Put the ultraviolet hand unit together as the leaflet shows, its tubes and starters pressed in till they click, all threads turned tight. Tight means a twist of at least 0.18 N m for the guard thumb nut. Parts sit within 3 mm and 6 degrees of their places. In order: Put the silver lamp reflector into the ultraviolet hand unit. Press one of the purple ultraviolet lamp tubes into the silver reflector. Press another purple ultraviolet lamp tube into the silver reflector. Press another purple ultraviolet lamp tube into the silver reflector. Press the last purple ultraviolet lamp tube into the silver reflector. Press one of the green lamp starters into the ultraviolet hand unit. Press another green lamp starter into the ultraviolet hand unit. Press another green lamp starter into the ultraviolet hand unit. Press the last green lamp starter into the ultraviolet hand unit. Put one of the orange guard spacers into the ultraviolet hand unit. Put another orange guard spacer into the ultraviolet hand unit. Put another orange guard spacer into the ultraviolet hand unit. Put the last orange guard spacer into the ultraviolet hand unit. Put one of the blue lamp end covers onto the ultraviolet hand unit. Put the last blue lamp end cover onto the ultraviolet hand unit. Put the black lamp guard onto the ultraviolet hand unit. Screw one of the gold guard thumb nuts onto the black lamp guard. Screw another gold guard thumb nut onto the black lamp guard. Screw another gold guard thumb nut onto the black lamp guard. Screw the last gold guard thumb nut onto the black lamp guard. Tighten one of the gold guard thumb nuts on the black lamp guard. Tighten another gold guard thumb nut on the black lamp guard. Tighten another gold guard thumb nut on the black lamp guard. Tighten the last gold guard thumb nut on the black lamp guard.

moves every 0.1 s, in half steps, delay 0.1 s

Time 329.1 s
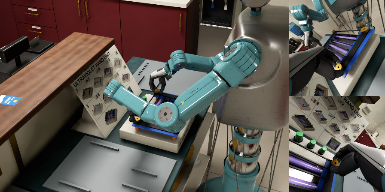C534 R514737614500600499421500561019t514530624i523566625m506565625e597710630 L488737556500600500431500427020t516470624i524435625m506436625e520687493

R500498500502406499500t500499500i500502500e519482601 L502500499500406500500t500500499i500498500m500498500
R502500500500382498500 L502500499500382500500t501499499
R501500502499376498500i500499500 L502500500500376502500i499500500e568532428
R501500502498376500500i500499500 L500500500501378502500i500501500
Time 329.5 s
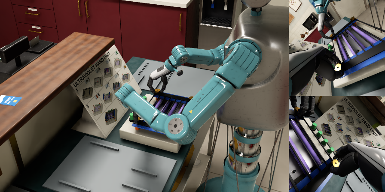C534 R514737614501600501400501500023t514529624i524568625m506567625e600707645 L489737556500600499490499401023t516471623i524433625m505433625e528691482

R500500502498380500500 L500500500501380502500m499501499e568544481
R500500502498382500500 L500498502501382502500
R497498503498382500500 L500498502501380502500m500501500
R497498503498382500500 L500500500501380502500
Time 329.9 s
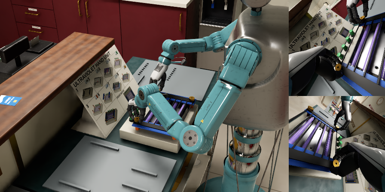C534 R514737614500600502435501424023t515529624i524567625m506567625e595695661 L489737557501600499568499427023t516471623i524433625m505433624e541700478

R498498500498384500500t501500500i500501500m501501500 L498500500500382502500t499504501i500501500m502499501
R498498500498420500500t501507499i500497500m501497499 L500498500500420502500t499501501m501500500
R498498500498470500500t502518495i499492498m500491497 L500498500500470502500t501485496i499508498m500507498
R500500498500534500500t502529489i498486496m499486495 L500502498498534501500t503470489i498515495m499514494
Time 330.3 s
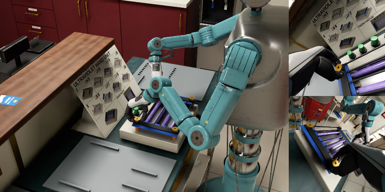C534 R514737615500600500495500400021t516530624i524566625m507566625e580686657 L489736557500600500599500485024t515472624i524434625m506433625e551710493

R500500498502586500500t502526489i499489496m499488495 L500502498498586500500t503469486i498516494m499516493
R500500498500614500500t502524491i499490497e582544528 L500500498498614500500t502472488i498514495m500514494
R500500498500618502500t501520493i499492498m500490497 L499500498500620500500t501476491i498513496m501513495
R500500498500620502500t501518494i499493498m500491497 L499500498500620498500t501479492i498512496m501512495
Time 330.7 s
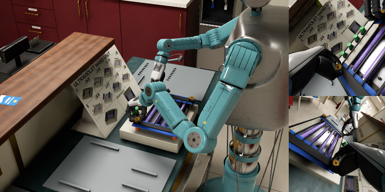C534 R514737614501600501440501420017t516532624i524563624m506565624e590691661 L489737557500600499573499432017t517467623i524437624m505435624e545704482

R499500498500622502500t501516494i499494498m500492497 L499500498500620498500t500481493i499510497m500510496e434444484
R498500500498622500500t501514496i499495499m500493498 L499500498500622498500t500484495i499508498m500508497
R498500500500624500500t501512497i499496499 L498500500502624499500t499487496i499507498m500507498
R498500500500624500500t501511497i499497499m500494498 L498500501500624498500t499489497i499506499
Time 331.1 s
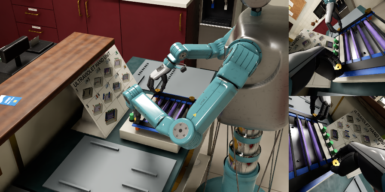C534 R514737614500600500400500494018t515531624i524564625m506565625e599702655 L489737556500600499496499400018t516468623i524436625m506435624e532692477

R500500500502622500500t501510497 L500500502500622500500t499490497i499505499m500506498
R500500500502588500500t501505499i500499500m500497499 L500500502502588500500t500495499i499502499m500503499
Rt500500499i501500500m499500500 L500500500t500499500i500499500m500499500
R501500502502474499500t500499500i500501500m500501500 L502500500500472500500t500500499i500499500
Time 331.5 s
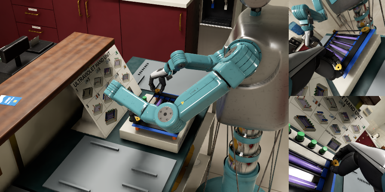C534 R514737614499600500421500561020t515530624i524564625m507566625e596709634 L488736556500600500431500427019t516470624i524436625m507435625e520687492

R501500502500416498500t500499500i500502500m500502500 L502502500498416501500t500501500i500498500m500498500
R501500502500384498500t500499500 L500502500498386501500
R502500500500376500500i500501500 L500500500500378500500t501500500
R500500500498376500500 L500498500502378500500e565530441
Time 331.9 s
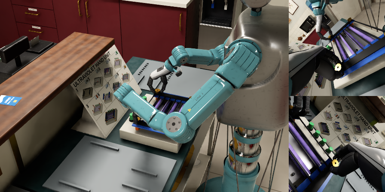C534 R514737614500600501400500507024t516528624i524567625m506568625e599707645 L489737556500600498483498401024t516472624i524434625m507433625e526690482

R500500502498378500500t500499500 L502498500502380500500m500501500
R499498504498380500500t500498500 L502500500502380500500t500501500
R500498502498382500500 L500500502502382500500m500502500e563562538
R498498501496382499500 L498500500501382502500
